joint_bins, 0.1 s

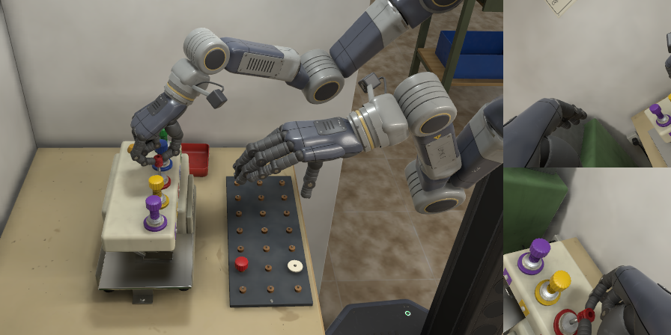R joints 1 49 -24 66 18 -74 2, 646 -52 994, 0 0 -100, 93 36 0, 4, tips 18 33 106, 18 59 108, 7 45 62, -10 42 56, -22 42 51. L joints -55 28 60 136 -9 -84 -22, 467 191 1137, 47 0 -88, -88 -1 -47, 96, tips 15 12 123, 21 -106 124, 4 -106 125, -13 -107 122, -28 -104 102. Torso joints 668. Base. Camera 610 819 1661, -13 -78 -62, -99 14 4

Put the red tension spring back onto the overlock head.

128 127 128 127 128 130 128 0 128 128 128 128 128 128 128 128 128 128 128 128 128 128 128 128 128 128 128 128 128 128 255 128 128 128 128 128 128 128 128 128 128 128 128 128 128 128 128 128 128 128
